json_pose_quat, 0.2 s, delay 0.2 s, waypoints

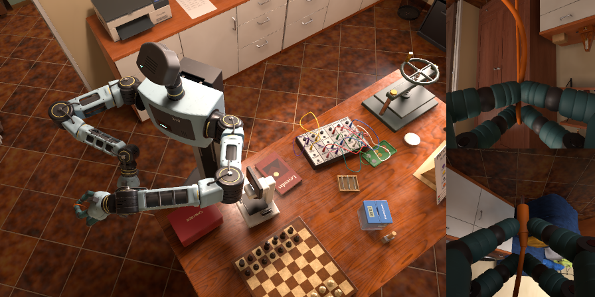R 450 -42 1055, 64 18 -75, -33 94 -5, 4, tips 19 -8 130, 19 13 131, -19 5 130, -19 -5 130. L 570 -41 1302, 28 -82 -50, 94 33 0, 0, tips 19 5 109, 19 -6 108, -19 -7 129, -19 6 129. Base. Camera 663 599 2265, -44 -30 -85, -47 88 -6
{"right": {"position": [0.450, -0.042, 1.055], "rotation": [0.352, -0.167, 0.920, 0.036], "gripper": 0.004, "thumb": [0.019, -0.008, 0.130], "index": [0.019, 0.013, 0.131], "middle": [-0.019, 0.005, 0.130], "ring": [-0.019, -0.005, 0.130]}, "left": {"position": [0.570, -0.041, 1.302], "rotation": [0.408, 0.501, 0.705, -0.291], "gripper": 0.000, "thumb": [0.019, 0.005, 0.109], "index": [0.019, -0.006, 0.108], "middle": [-0.019, -0.007, 0.129], "ring": [-0.019, 0.006, 0.129]}, "base": [0.000, 0.000, 0.000]}

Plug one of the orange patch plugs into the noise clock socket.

{"right": {"position": [0.451, -0.043, 1.055], "rotation": [0.350, -0.167, 0.921, 0.037], "gripper": 0.000, "thumb": [0.019, 0.006, 0.124], "index": [0.019, -0.010, 0.119], "middle": [-0.019, -0.015, 0.119], "ring": [-0.019, 0.015, 0.118]}, "left": {"position": [0.570, -0.042, 1.302], "thumb": [0.019, -0.008, 0.097], "index": [0.019, 0.012, 0.089], "middle": [-0.019, -0.003, 0.128], "ring": [-0.019, 0.003, 0.128]}}
